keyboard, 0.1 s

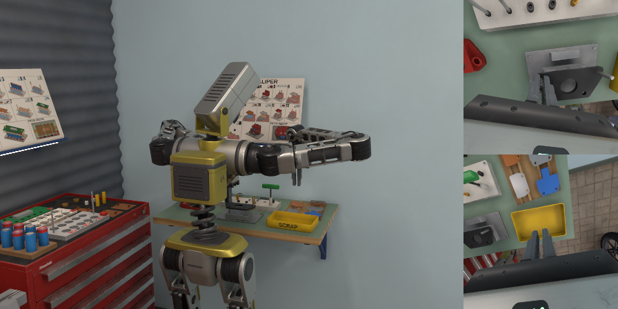R 257 470 1743, 5 99 13, 93 0 -37, 9. L -24 576 1870, 9 99 10, 75 0 -66, 6. Base. Camera 651, 0 20 98, 100 1 0

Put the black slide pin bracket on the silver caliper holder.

L> f1 x6
